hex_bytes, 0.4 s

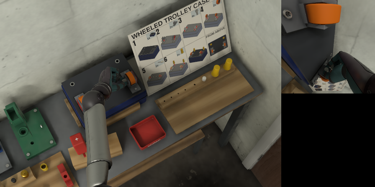R -84 1416 708, 74 58 33, -53 20 82, 2, tips 17 34 124, 16 58 126, 7 45 63, -10 43 56, -22 42 51. Base. Camera 2330, -1 91 42, 100 1 0

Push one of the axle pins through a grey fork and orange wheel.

8408097AD800800800FFF8008008008008008008008008008008008008008008008017FF7FB
